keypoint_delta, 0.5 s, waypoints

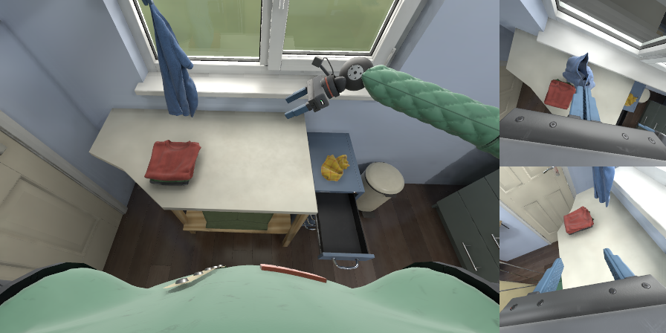R 132 498 546, -80 60 4, 13 11 99, 75. L -296 267 737, 6 96 26, 99 -9 9, 2. Base. Head 0 57. Camera 1633, 0 85 53, 100 0 0

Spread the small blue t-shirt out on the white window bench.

R508491502492485495488482505 L557502496512501488524504478 B500500500 E500500
